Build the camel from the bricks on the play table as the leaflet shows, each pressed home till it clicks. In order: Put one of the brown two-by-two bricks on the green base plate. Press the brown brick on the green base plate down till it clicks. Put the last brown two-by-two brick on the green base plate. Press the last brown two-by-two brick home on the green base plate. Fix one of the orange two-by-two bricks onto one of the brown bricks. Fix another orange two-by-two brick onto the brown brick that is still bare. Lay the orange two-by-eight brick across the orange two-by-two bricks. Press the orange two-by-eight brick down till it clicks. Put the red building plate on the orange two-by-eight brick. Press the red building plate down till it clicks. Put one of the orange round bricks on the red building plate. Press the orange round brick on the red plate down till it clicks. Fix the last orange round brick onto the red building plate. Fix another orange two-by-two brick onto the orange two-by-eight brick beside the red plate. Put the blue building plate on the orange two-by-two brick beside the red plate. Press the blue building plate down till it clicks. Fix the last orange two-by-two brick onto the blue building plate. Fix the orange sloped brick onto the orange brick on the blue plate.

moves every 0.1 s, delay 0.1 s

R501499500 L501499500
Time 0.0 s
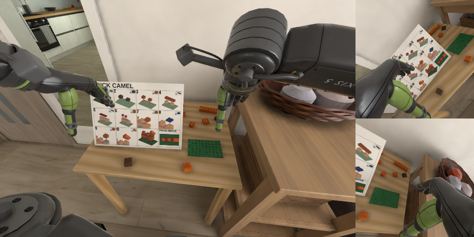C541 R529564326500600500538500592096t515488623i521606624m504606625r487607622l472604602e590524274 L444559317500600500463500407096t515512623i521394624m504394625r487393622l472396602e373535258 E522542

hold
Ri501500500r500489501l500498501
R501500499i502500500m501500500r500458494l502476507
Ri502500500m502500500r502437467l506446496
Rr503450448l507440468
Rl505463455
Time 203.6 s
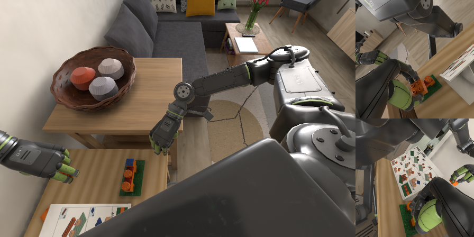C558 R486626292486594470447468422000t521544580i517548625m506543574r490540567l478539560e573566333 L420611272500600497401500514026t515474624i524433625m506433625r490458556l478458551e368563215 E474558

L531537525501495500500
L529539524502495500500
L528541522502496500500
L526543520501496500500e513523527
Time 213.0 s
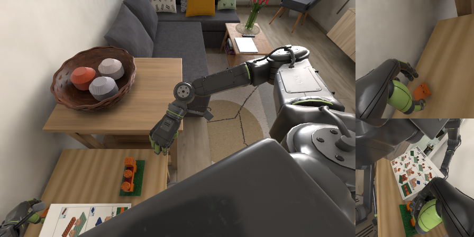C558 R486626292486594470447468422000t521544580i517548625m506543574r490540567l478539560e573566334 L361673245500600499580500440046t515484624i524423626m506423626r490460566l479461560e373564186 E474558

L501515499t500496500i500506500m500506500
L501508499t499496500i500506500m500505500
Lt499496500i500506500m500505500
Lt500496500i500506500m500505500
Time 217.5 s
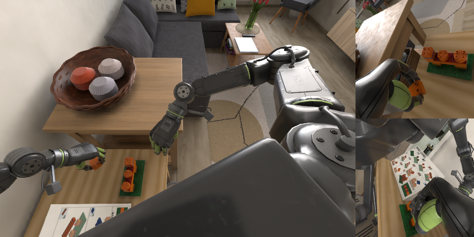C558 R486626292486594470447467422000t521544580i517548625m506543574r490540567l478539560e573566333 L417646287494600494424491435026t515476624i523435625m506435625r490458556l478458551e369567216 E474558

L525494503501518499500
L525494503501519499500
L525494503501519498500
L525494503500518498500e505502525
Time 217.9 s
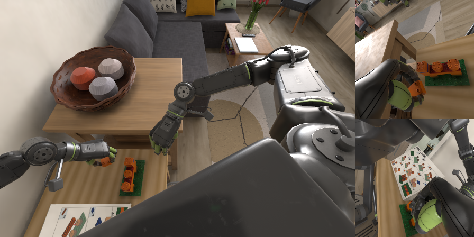C558 R486626292486594470447467422000t521544580i517548625m506543574r490540567l478539560e573566333 L428644289494600497409494459026t515476624i523435625m506435625r490458556l478458551e371569225 E474558

L525495503500518498500
L525498503501518498500
L524501502501517499500
L519508501500515499500
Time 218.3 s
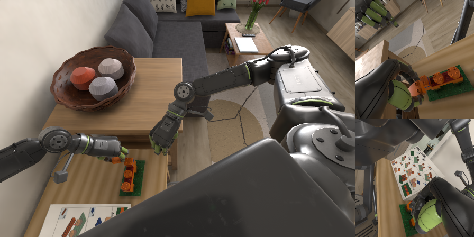C558 R486626292486594470447467422000t521544580i517548625m506543574r490540567l478539560e573566333 L438642291497600499402496483026t515476624i523435625m506435625r490458556l478458551e373570233 E474558

L514513501500511499500t501475492m500510496
L508509500500505499500
hold
hold
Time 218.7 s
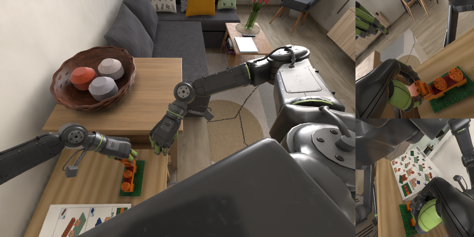C558 R486626292486594470447467422000t521544580i517548625m506543574r490540567l478539560e573566333 L444647291498600499400498500026t514476624i523435625m506434625r490458556l478458551e376574240 E474558

L500499499
hold
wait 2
L499499499
hold
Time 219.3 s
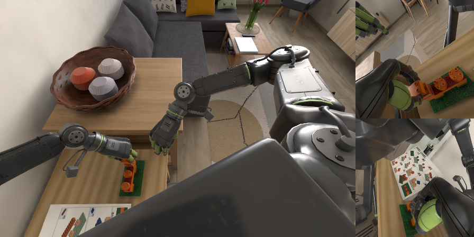C558 R486626292486594470447467422000t521544580i517548625m506543574r490540567l478539560e573566333 L444647291498600499400498499026t513476624i523435625m506434625r490458556l478458551e376574240 E474558

Lt503476493
hold
hold
L501501499
L502503499500498500500
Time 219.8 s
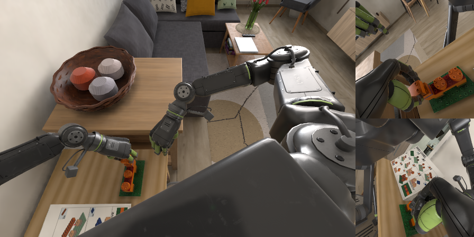C558 R486626292486594470447467422000t521544580i517548625m506543574r490540567l478539560e573566333 L444647291498600499400498499026t514476624i523435625m506434625r490458556l478458551e376575240 E474558

L502504498500497499500
L501504498501498499500
L501503498
L501503498500499500500
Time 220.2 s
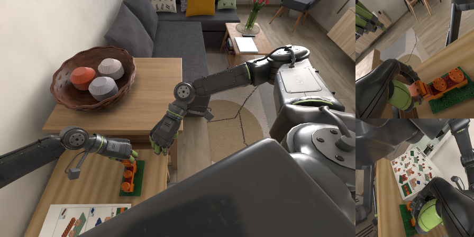C558 R486626292486594470447467422000t521544580i517548625m506543574r490540567l478539560e573566333 L444649291499600500400499496026t514476624i523435625m506434625r490458556l478458551e376576239 E474558

L501503499t504476493
L500503500
hold
L500501499
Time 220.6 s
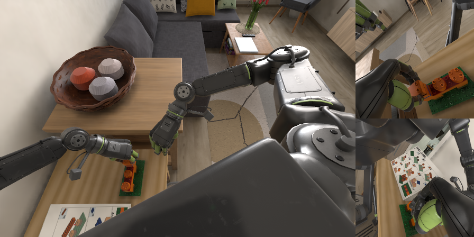C558 R486626292486594470447467422000t521544580i517548625m506543574r490540567l478539560e573566333 L444650291499600499400499495026t515476624i524435625m506435625r490458556l478458551e376576239 E474558

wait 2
L500499499500501500500
L500497499500502500500
L500497500500502500500
L500499500
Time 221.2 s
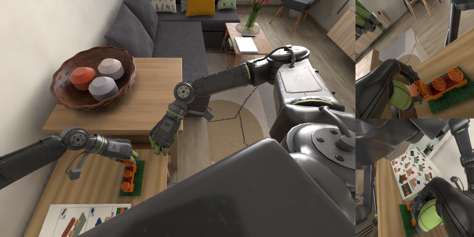C558 R486626292486594470447467422000t521544580i517548625m506543574r490540567l478539560e573566333 L444649291499600499400499497026t515476624i524435625m506435625r490458556l478458551e376576239 E474558

L500501499
L500502499
L500502499
hold
